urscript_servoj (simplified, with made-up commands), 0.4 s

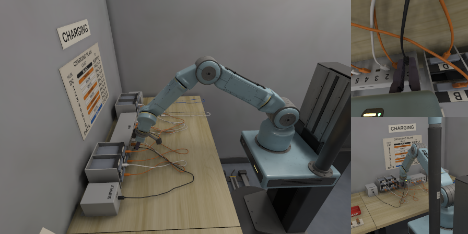R joints 3 55 5 81 -16 27 -1, 740 -6 59, 37 0 -93, 0 100 0, 10. Torso joints 527. Base. Camera 557 744 707, -1 -84 -54, -100 3 -2
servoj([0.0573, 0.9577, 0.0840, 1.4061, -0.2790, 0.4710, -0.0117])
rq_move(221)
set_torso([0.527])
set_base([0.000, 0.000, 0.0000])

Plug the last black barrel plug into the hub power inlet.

servoj([0.0582, 0.9643, 0.0857, 1.4022, -0.2793, 0.4671, -0.0137])
rq_move(255)
set_base([0.000, 0.000, 0.0001])
